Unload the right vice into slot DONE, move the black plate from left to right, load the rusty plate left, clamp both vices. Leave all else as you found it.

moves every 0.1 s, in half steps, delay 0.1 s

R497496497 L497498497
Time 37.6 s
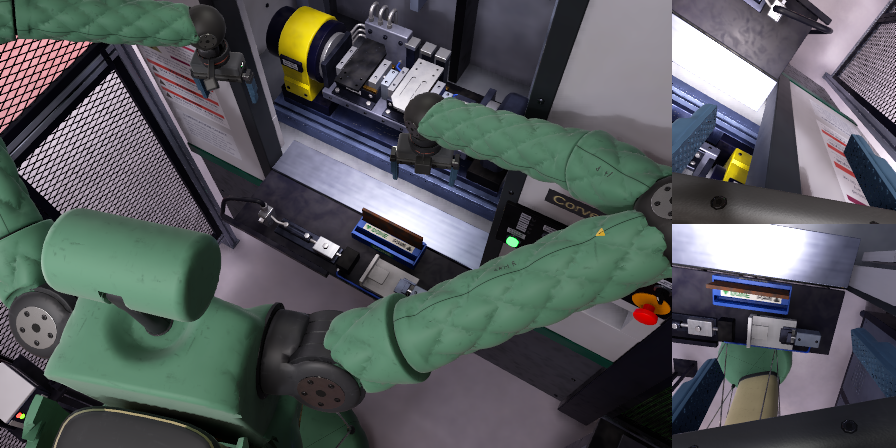C562 R522777419500600500598500480110e589664328 L414767476500600500402500520110e305661433

B495501504
B483502515
B469504529
B456505542
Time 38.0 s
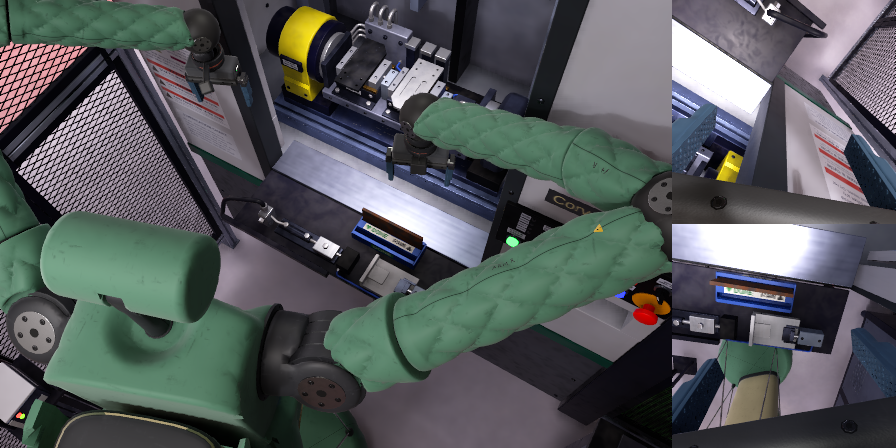C562 R518777419499600499599501483110e588665328 L408768473500600499401500517110e301661428

B446505550
B443504553
B447505549
B459505537
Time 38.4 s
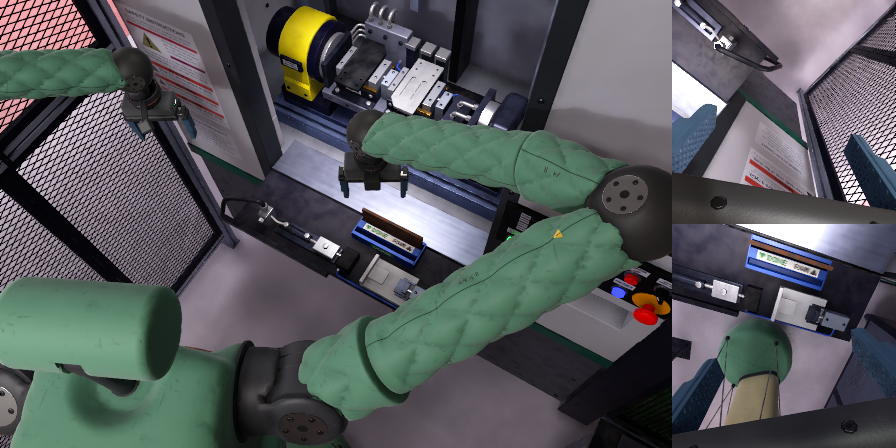C562 R493775409500600500600500497110e577664331 L376766447501600501400501503110e278660391

B474504524
hold
hold
R500500503
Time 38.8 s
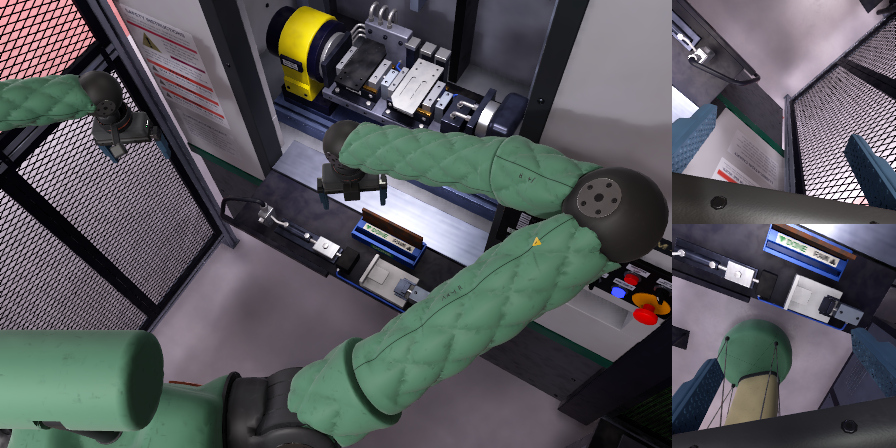C562 R485777407500600500600500503110e570665334 L366767438500600500400500497110e271662372

hold
hold
hold
hold
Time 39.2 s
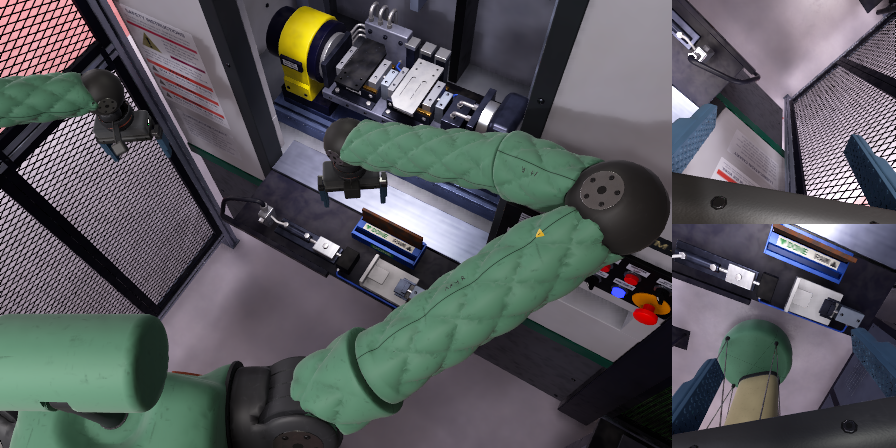C562 R485776407500600500600500503110e571665333 L366767437500600500400500497110e269661371

hold
hold
hold
R497494500503502503460 L505502503504504502460e508514517
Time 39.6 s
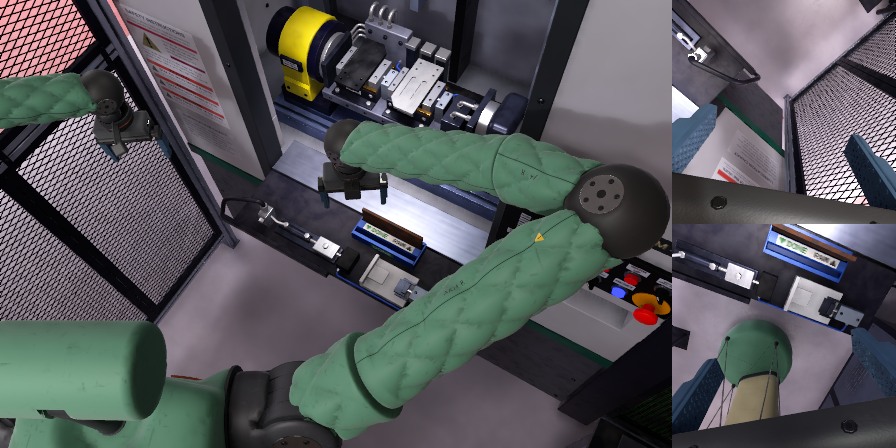C562 R485777407500600500600500503110e571665333 L366767438500600500400500497110e270661372

R499488499507504507460 L514504506508510503460e510524529
R500484503512508513460 L529510517515518505460e513544545
R501482510516512518460 L542518532519526507460e519556558
R502482517519514521462 L552524540522530507460e536544559
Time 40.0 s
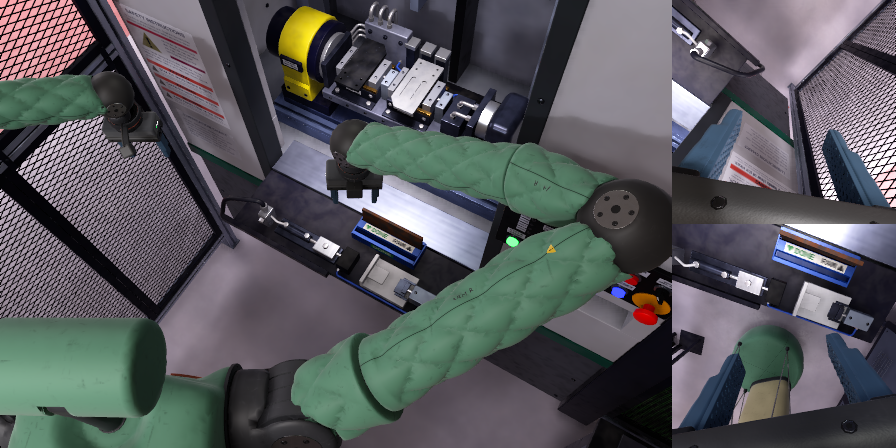C562 R485775408493600506600507499060e575668329 L371769441497600508400497507070e271665375

R503482521519514524500 L551524543524528508460
R502482520520514525500 L553524541525528510460
R502480517520516525500 L556522539526530509460
R502480514520516522500 L553518536526530509481
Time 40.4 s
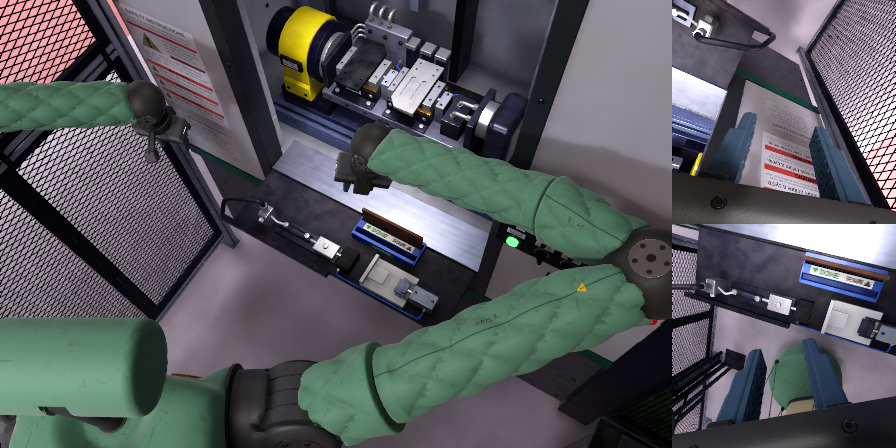C562 R486772413477595521596525490033e585681318 L383775451494597525404487527036e280669385

R501478516520514522500 L553520536525530510500e569504538
R501480516521514524500 L557522537525530510500e576504540
R505482517520516525500 L559522539526528509500e574508538
R506482519520516525500 L559520536526528509500
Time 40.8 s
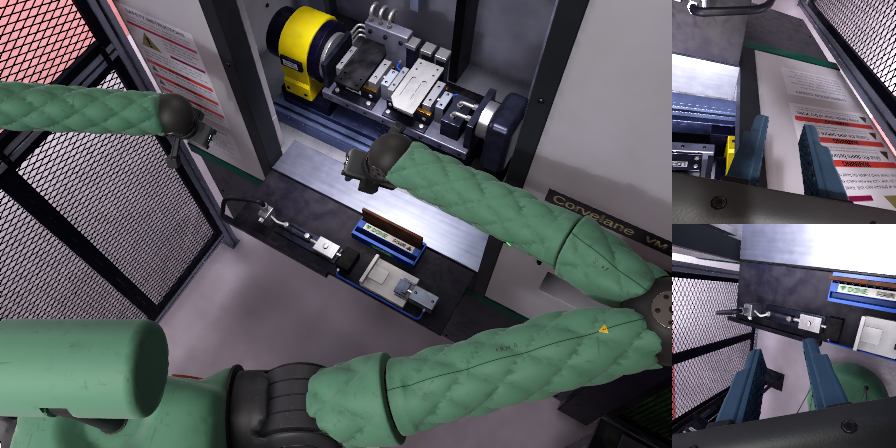C562 R487768417465586537589543485033e593698308 L395780459495590543413475543028e293669392

R508484517520516525500 L560520535525528510500
R505484514519514524500 L562518533525528510500e548548545
R504484513520514522500 L561518532526528509500e541560546
R505486514520516522500e500654479 L559520530526526509500
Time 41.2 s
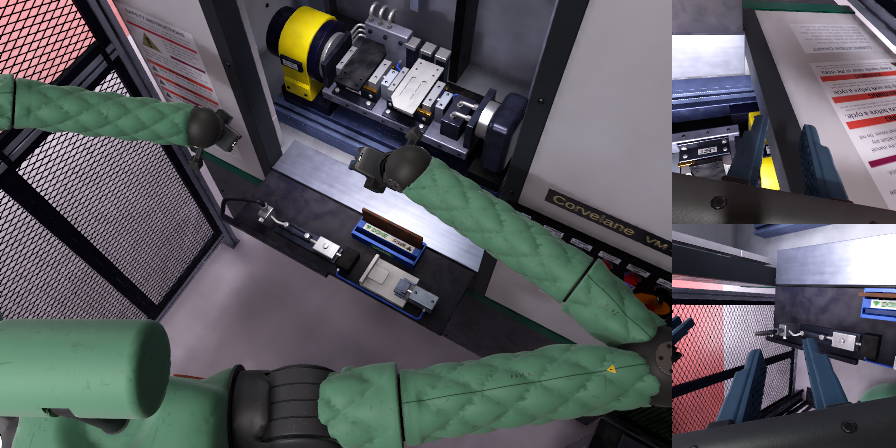C562 R489765421455573552578560483033e599727301 L409784466499581559426460554028e305673399

R506490513519516524500e490640480 L563520532528526510500
R509490513519516524500e484622479 L568516531529528512500
R509490513520516525500 L569518529528528510500
R509490513519516524500 L569518527528526510500
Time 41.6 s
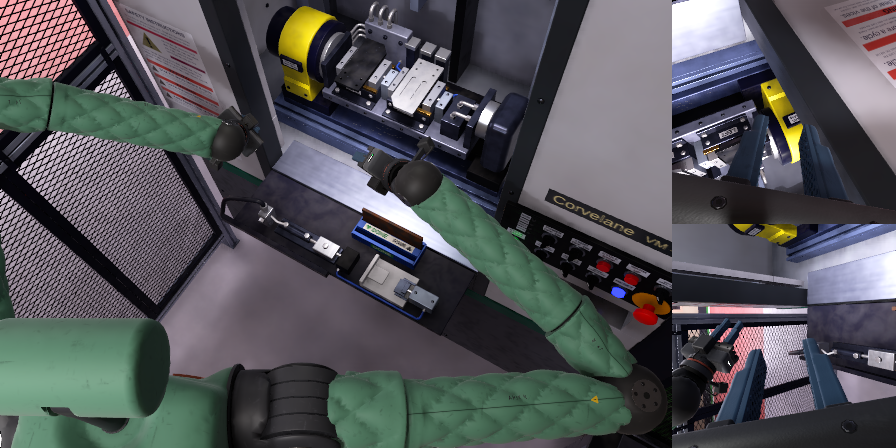C562 R491763425451556567564575484033e597760296 L423789474507568573441444558028e316679405

R509494513519516524500 L568518528528526510500
R509496513519516524500 L569518527528526510500e549568534
R511500512519516524500 L569518527528526510500e543580534
R511502512520516525500 L572518527529526512500e552570528
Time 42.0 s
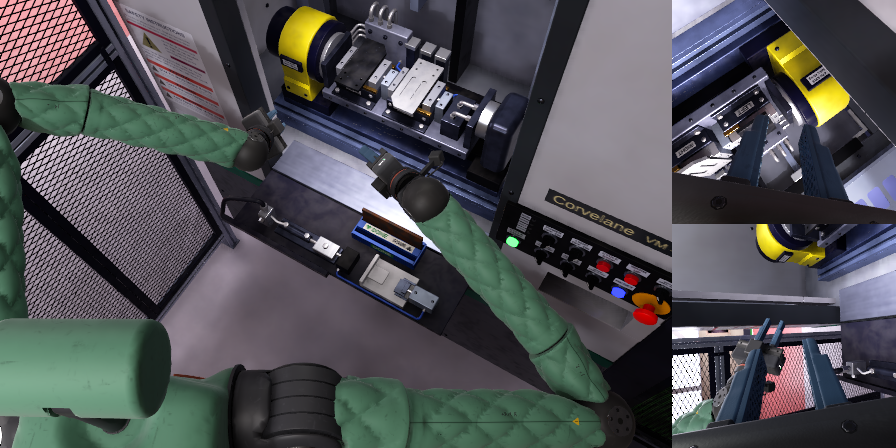C562 R493763428451538579548587488033e591783291 L438793480517554583457429555028e327688411

R512508511518516527500 L575516524531526510500e564562523
R516512509517518525500 L575516521529524509500e551578524
R516518509517518525500 L577516520528524510500e543588524
R516528509517518525500 L574516523529524512500e551578518
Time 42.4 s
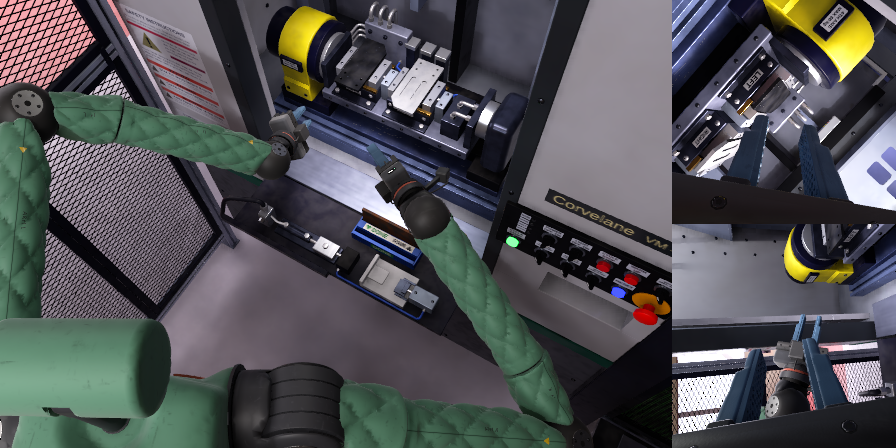C562 R497766431457519588530595495033e578807285 L455798485529538588472415545028e337701415

R519536507514518525500 L575516521531524510500e553574514
R524556503513518526500 L580518520531526510500e547590514
R525570501511516525500 L580518517531524510500e552584510
R524584497507514520500 L580518517531524510500e558574505
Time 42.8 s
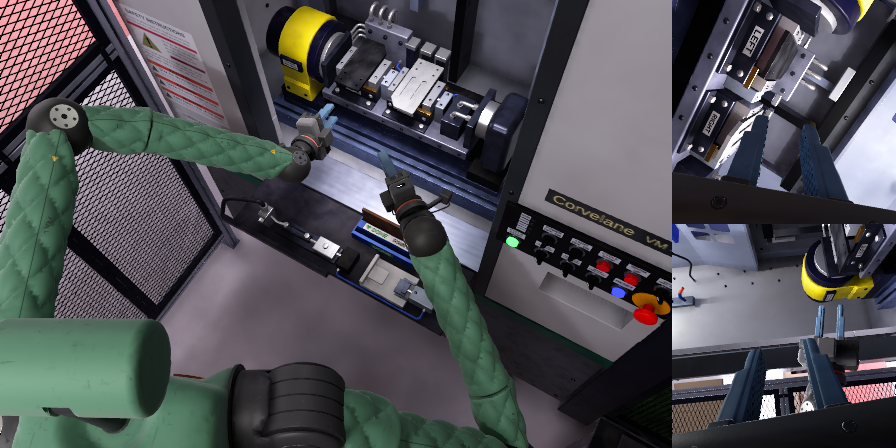C562 R502776433466502594512599502033e559831278 L472802490542522588486406530028e345716419

R523588493502510514500 L581516513532524509500e554586503
R520590490497506511500 L580518514531522510500
R515584489495504507500e491496478 L574514514529520509500e548586497
R508564491496502504500e500492473 L559510509522518507500e531586496
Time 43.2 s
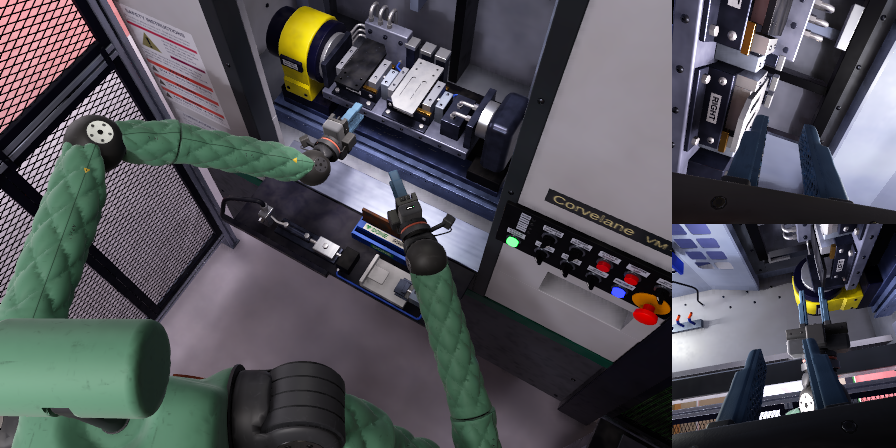C562 R507795432472499596501600502033e545841265 L490806493555507583497401510028e356730419

R505542493e505490485 L538508506515512505500e523568496
R500514494e507488496 L514498504508506500500e520534495
Le517520498
L497494500
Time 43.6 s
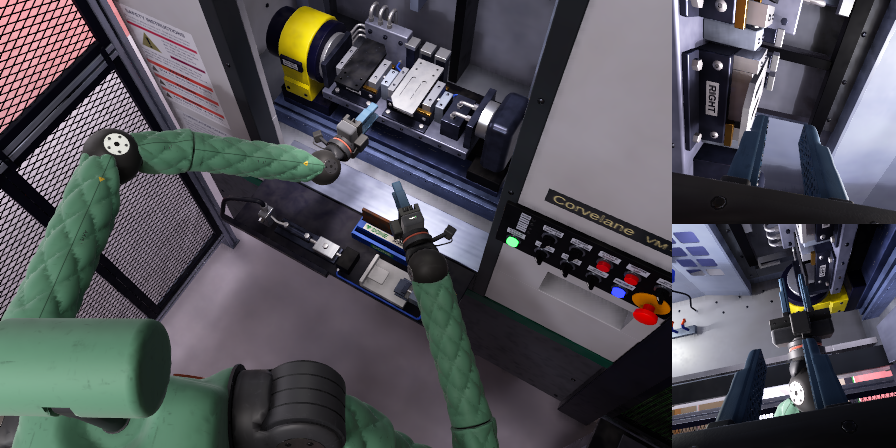C562 R508803431473500596500600500033e545840259 L497808495562500579500400500028e360741419

hold
R499496499 L499494499
hold
L496496496
R496494496 L493492495
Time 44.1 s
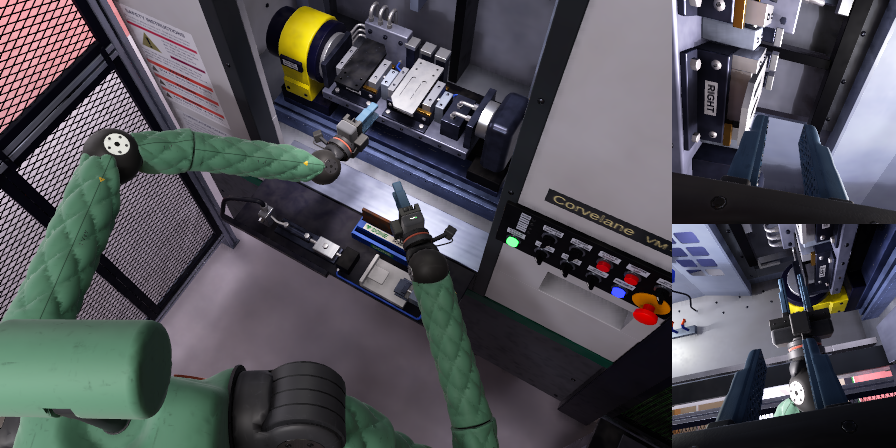C562 R508803431473500596500600500033e545840259 L498808495562500579500400500028e360741419

hold
hold
hold
L508506500
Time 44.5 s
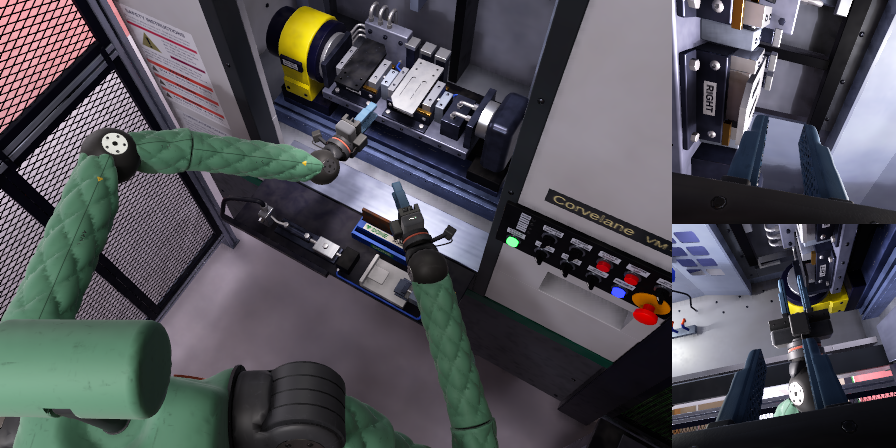C562 R508803431473500596500600500033e545840259 L497808494562500579500400500028e360741419

L521518505
L540534515e545584487
L551544524500498500500e556598479
R496496498 L555544531e579584475
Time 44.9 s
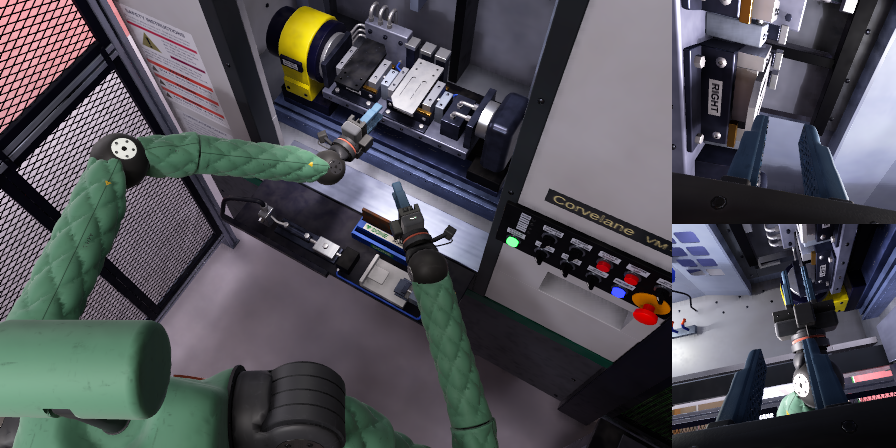C562 R508803431473500596500600500033e545840259 L502811496562500579500400500028e364747418

L554526540e578572470
L544508544e568570471
L532500541e561554472
L522494534
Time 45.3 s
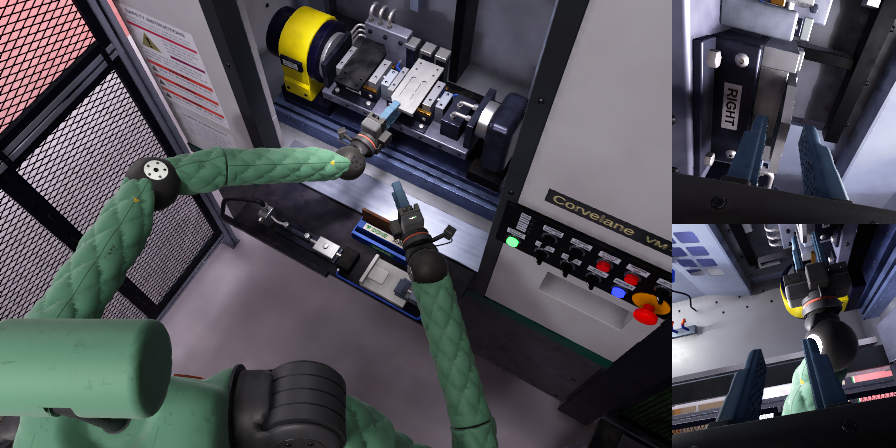C562 R508803431473500596500600500033e545840259 L513819505561500579500400500028e376762413

L517494522
L508494512
hold
hold
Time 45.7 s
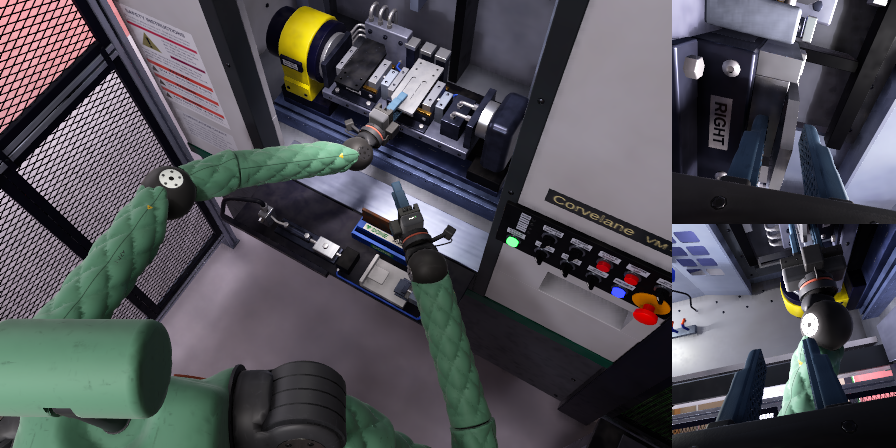C562 R508803431473500596500600500033e544840259 L518819511561500579500400500028e383765410

L496496498500500500472
hold
hold
hold
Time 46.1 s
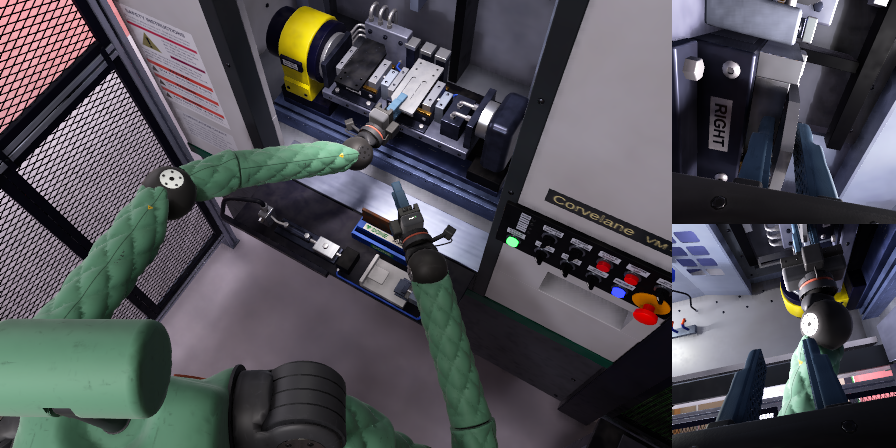C562 R508803431473500596500600500033e544840259 L518819511561500579500400500008e383765410

hold
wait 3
L497478497
L497462494
R497496497 L493442490501502499500
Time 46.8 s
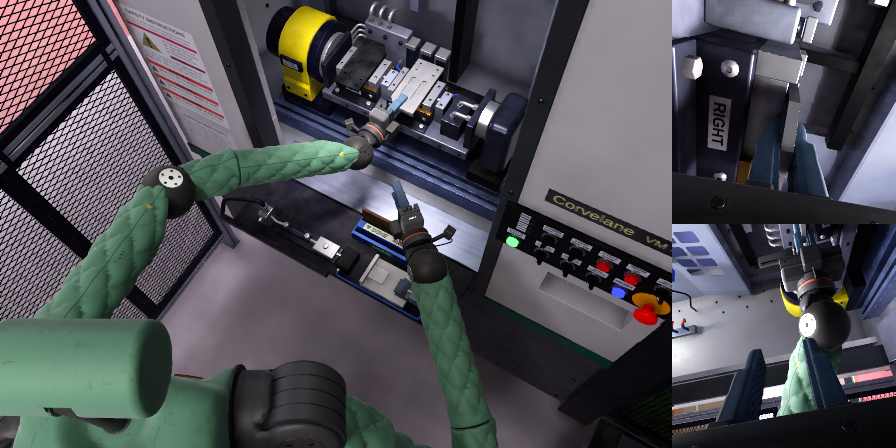C562 R508803431473500596500600500033e544840259 L518818511561502579501400502008e383765410

L488436478506508497500e484472512
L476446455504516496500e454474517
L463464431504526496500e427486520
L452478414504532496500e408496518
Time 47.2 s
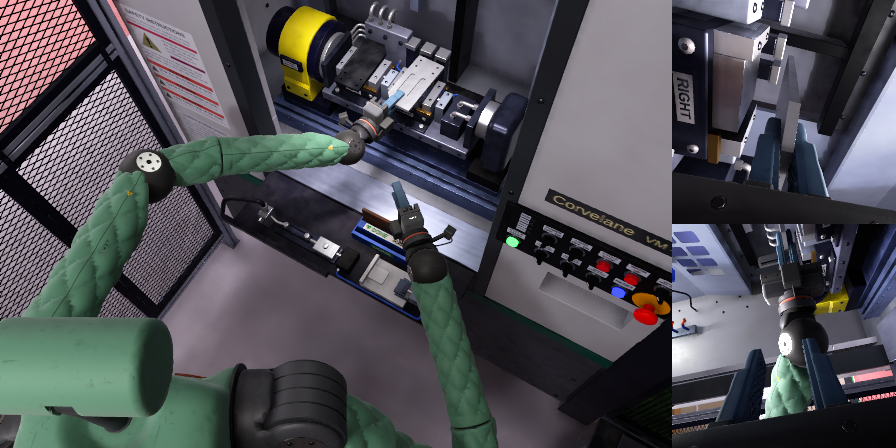C562 R508803431473500596500600500033e544840259 L514808504567503574502400502008e373755415

L447482402504534496500e406502515
L448480399504536496500e406508509
L446480395502538496500e398518503
L446478398502536496500e404526498
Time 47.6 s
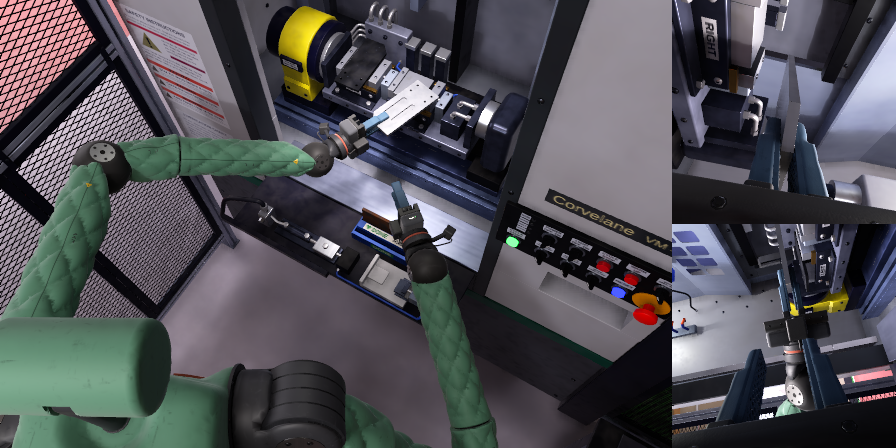C562 R508803431473500596500600500033e545840259 L503806484585502553502400501008e350751419

R497498500 L446480398503536495500e411528494
R494496514 L448482399503536495500e420522491
R488496532 L450484405502534496500e434508492
R481496563 L459484427502526496500e455496495
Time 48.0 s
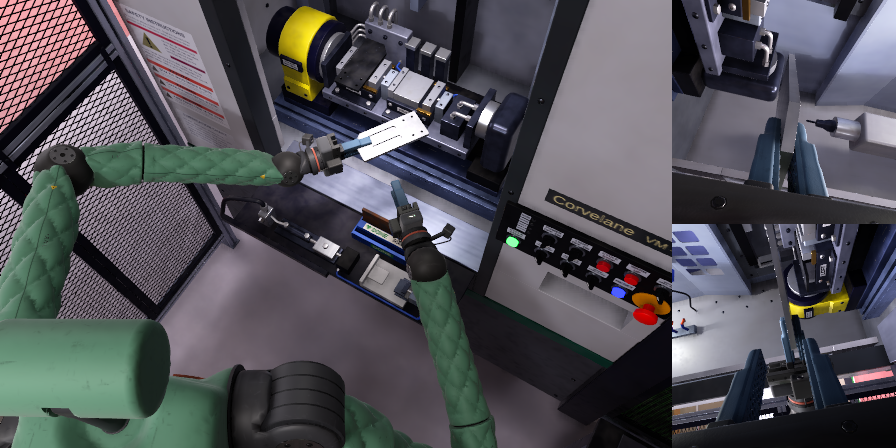C562 R507803433473500596500600500033e544841260 L492804463596502529502400501008e329751418

R474498585 L473488452502516496500e483488499
R473498586499498501500 L489492475e500498500
R476498575 Le508506500
R481496554
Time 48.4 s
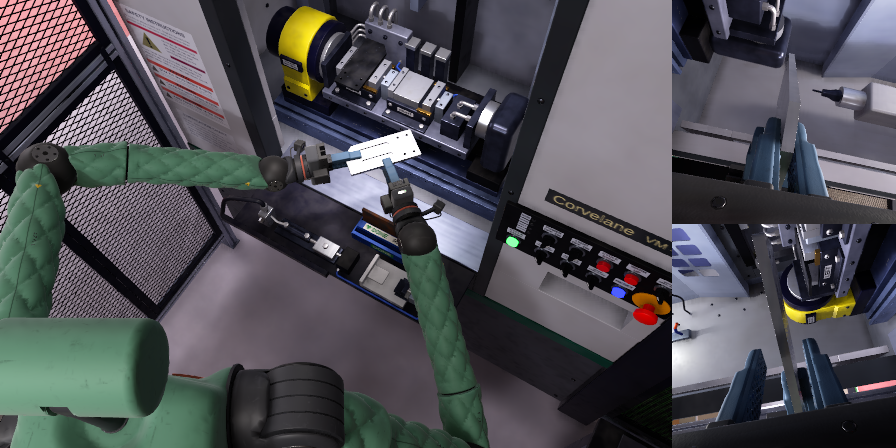C562 R502803450472500596500600500033e540846278 L488803455598503519502400500008e322748417

R485496532 L497490494502500493500
R491494514
L496490496502500493500
hold
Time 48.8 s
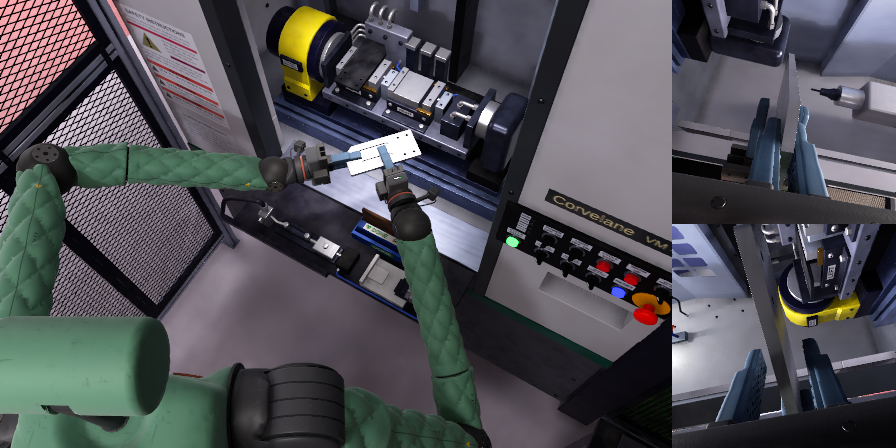C562 R500803457472500596500600500033e538848288 L488803454598501519501400500008e321749417

R499498499500500500467
L500494497
R497496497
hold
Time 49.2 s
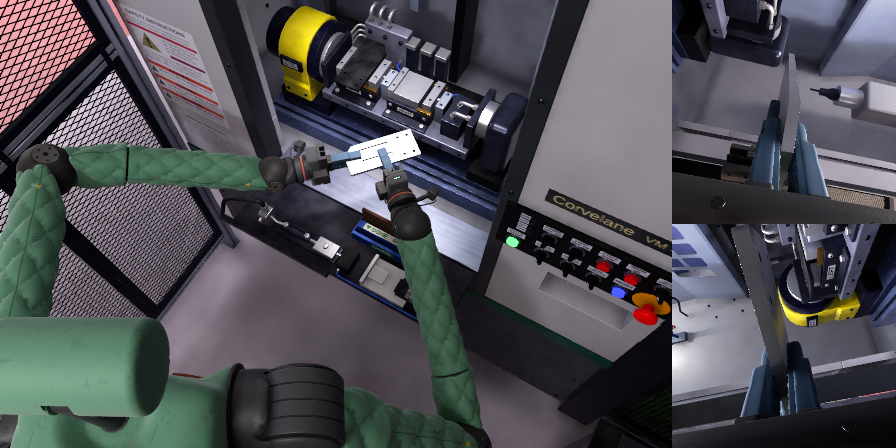C562 R500803457472500596499600500008e538848289 L488803454598501519501400500008e321749417

hold
hold
L499494499501500499520
hold
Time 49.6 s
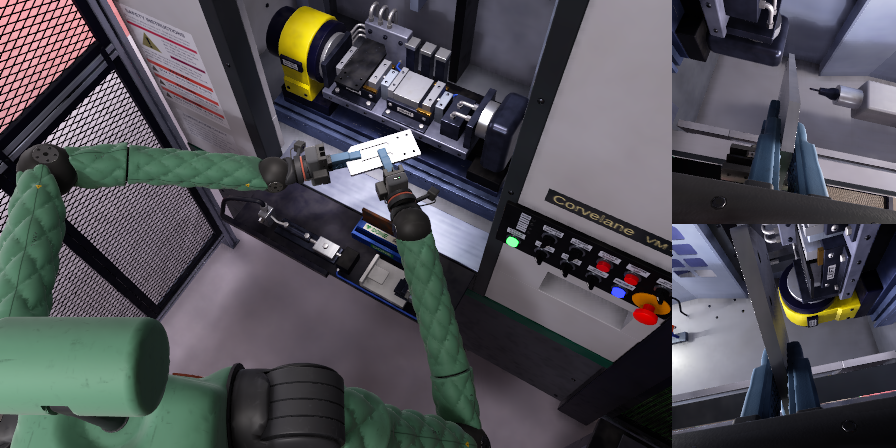C562 R500803457472500596499600500008e537849288 L488803454598501519501400500008e321749417

hold
L499496496
R499490499501500499500
hold
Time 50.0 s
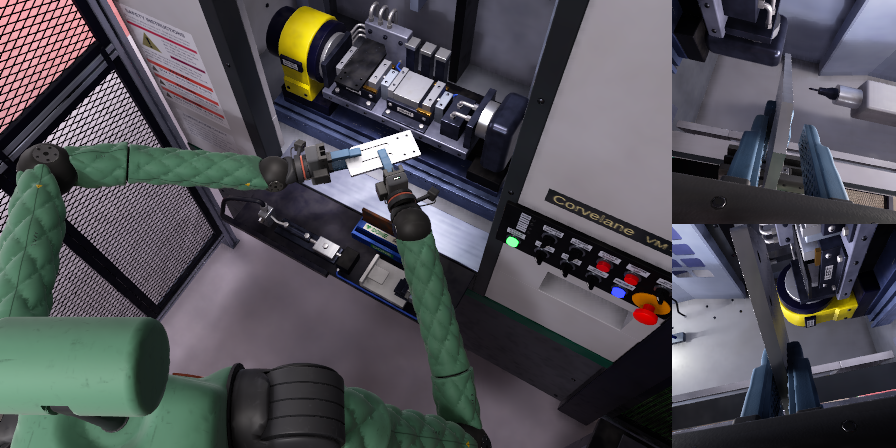C562 R500803457472501596500600499008e538848288 L488802454598500518500400500028e322749417

R497492497 L494496503500496500500
L491496514500492500500
R496494496500502500500 L484496533500484500500
R495496494494504500500 L476496554500474500500e496530496
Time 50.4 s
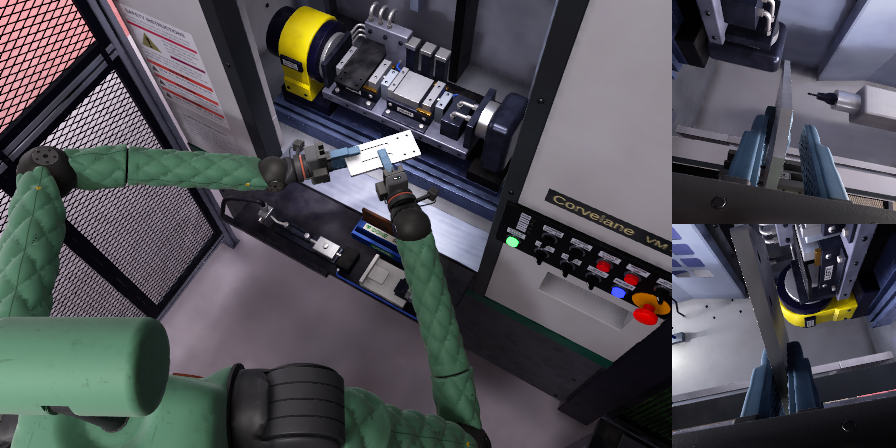C562 R500803457472501596500600499008e537848288 L487802457597500523500400500028e321751417

R493500490486508499500 L469498568500468500500e504516499
R492502485477512499500 L467498578500464500500e517496504
R490506482472514498500 L470498578501464499500e528484507
R490508480470516500500 L474502579501462499500e536486508
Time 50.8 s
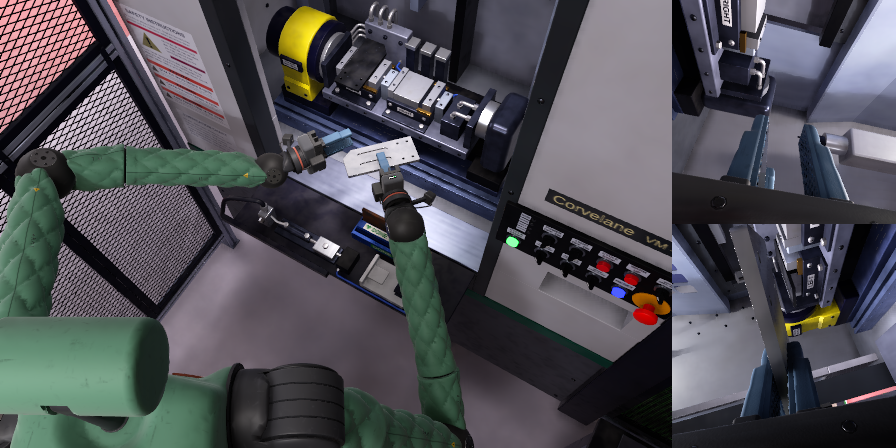C562 R499805455479515597501599485008e529853290 L481803472590500544500400500028e319752417

R490510480469518498500 L476504581500462500500e545492508
R488510478467518500500 L476506581500462500500e546496507
R488510478467516500500 L474506582500462500500
R490512477469516501500 L474506579500460500500
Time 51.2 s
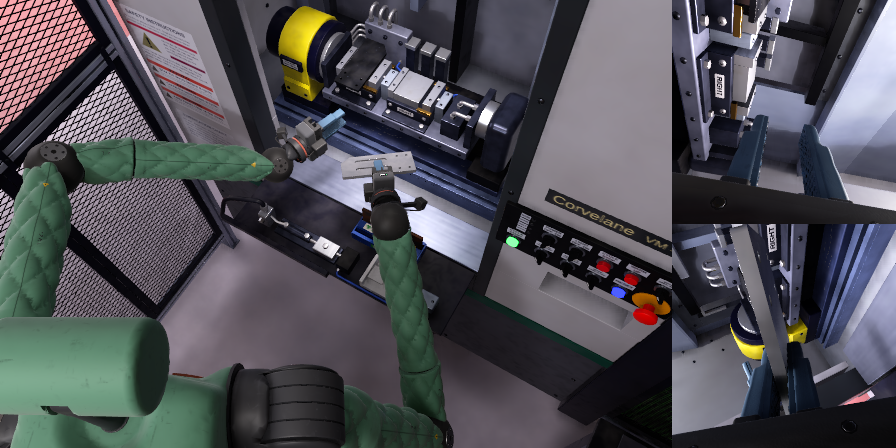C562 R497809451491538592498592461008e519858296 L476805490575500567500400500028e326748418

R488510478469516501500 L476504575500462500500e558512505
R489512475467516502500 L477504574500464500500e555514502
R489510475467516502500 L480502561500470500500e552518501
R487512477466516504500 L484502542500478500500e544520501
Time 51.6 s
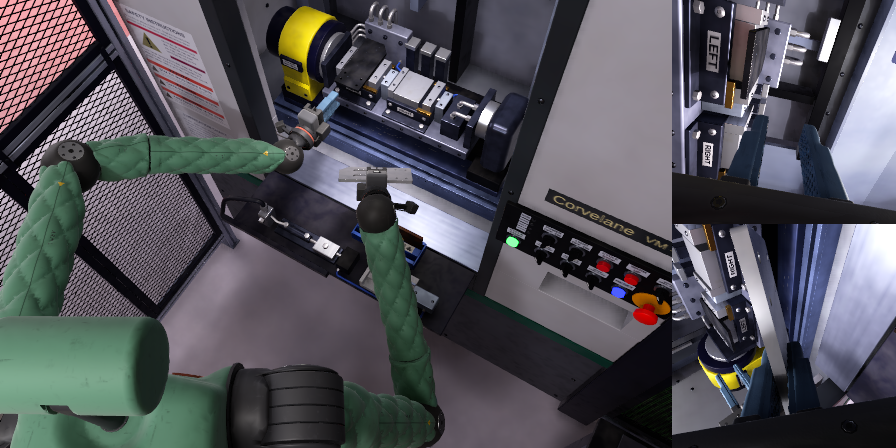C562 R496813446501559581490580441008e515859304 L471807507555500583500400500028e334749419

R486512475466516504500 L489498523500486500500
R487512474467516505500e490494558 L494498508
R487512474467516505500
R490512474467516505500
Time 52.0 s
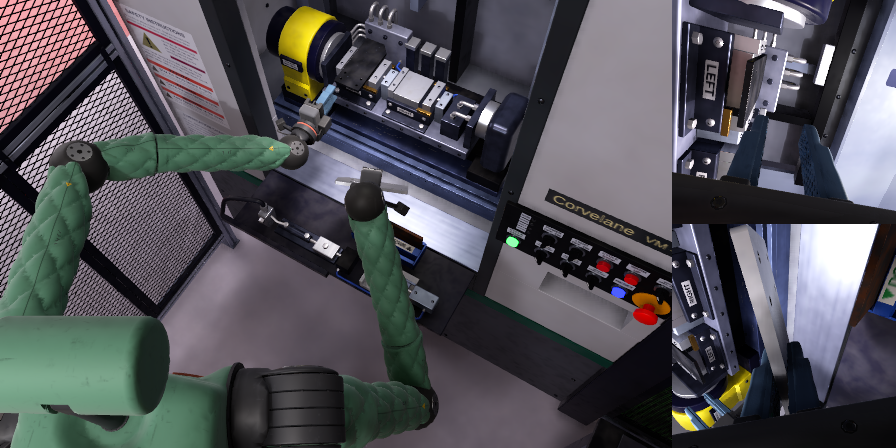C562 R494817442507577563480563425008e512859314 L470808511548501588501400500028e338750419

R489512475470514505500
R490510480473512506500
R488506484477512504500e525480537
R489504485480510505500e599450530
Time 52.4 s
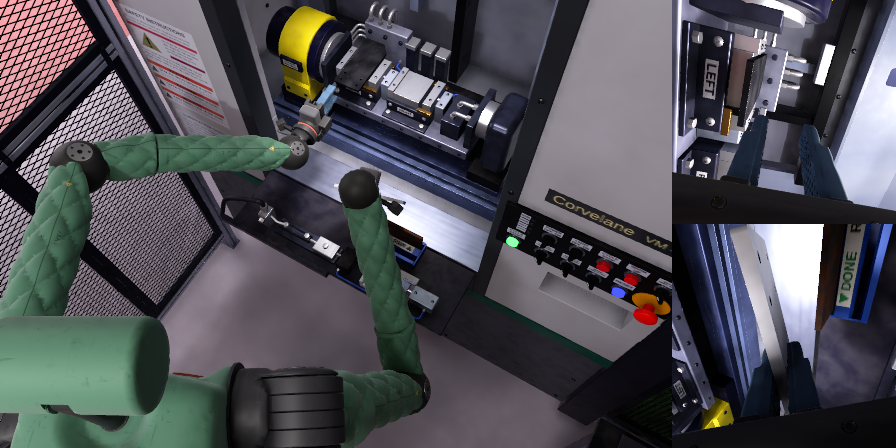C562 R492821437509589544469544416008e508858323 L470808511548501588501400500028e338750419

R495502486483508505500e646424522
R498502483483508505500e632420521
R497502484484508503500e605426524
R491504484483510505500e590428529
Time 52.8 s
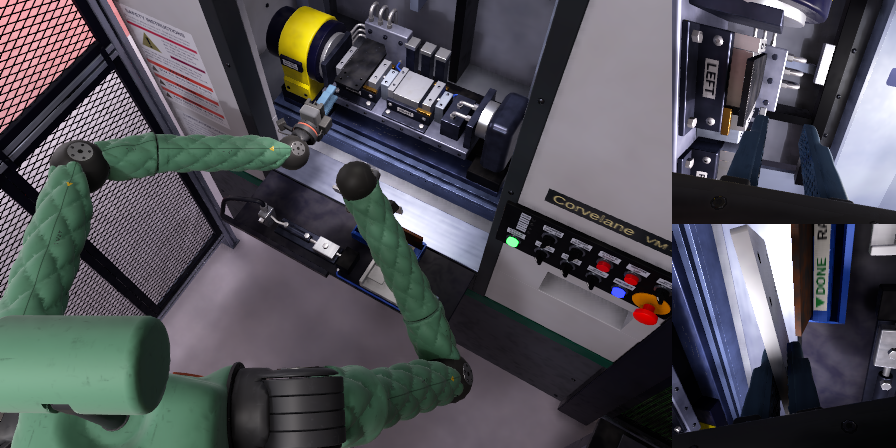C562 R491824435509595531462532413008e531846326 L470808511548501588501400500028e338750419

R488508481477512507500e596414535
R490510477471516510500e590408538
R491512475468516510500e572416538
R493508477471514510500e548436532
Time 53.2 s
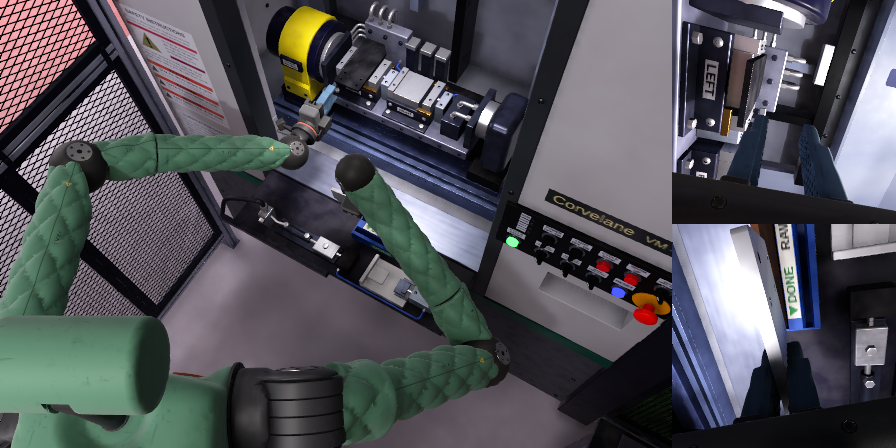C562 R489827431505599513453514413008e550830331 L470808511548501588501400500028e338750419

R492504483480512507500e527458524
R495498488488508505500e512478516
R496496493494504503500e504490513
Re498496510
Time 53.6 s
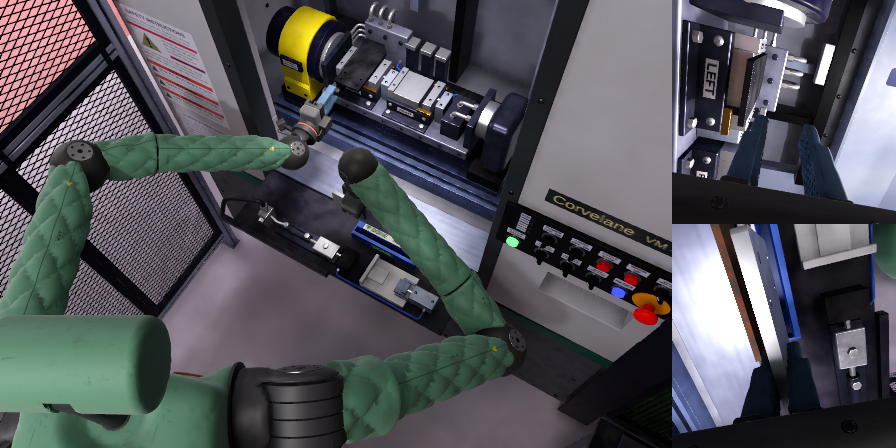C562 R488830428501600499446500416008e558820335 L470808511548501588501400500028e338750419

hold
hold
R509500492e518480500 L503506506
R521512484e542460487 L511518515
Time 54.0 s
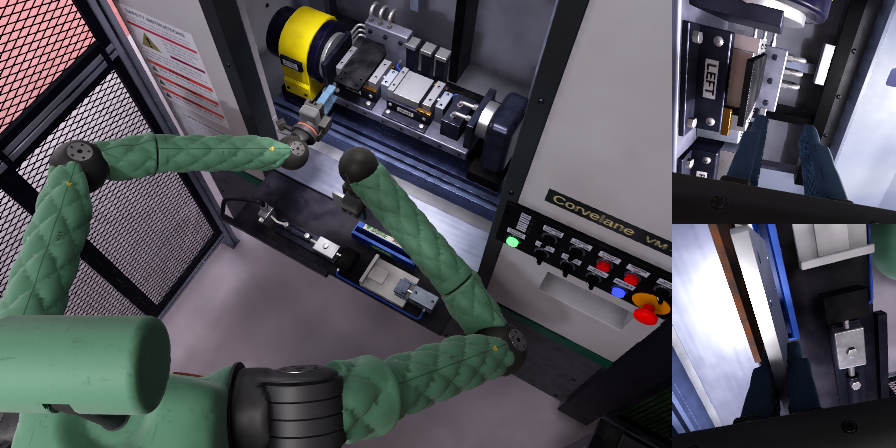C562 R488830428501600499446500416008e558820335 L470808511548501588501400500028e338750419

R541528474e549462462 L523536528501498499500
R552542465e541476444 L530546540
R546550467 L534540550
R532552476 L532524557
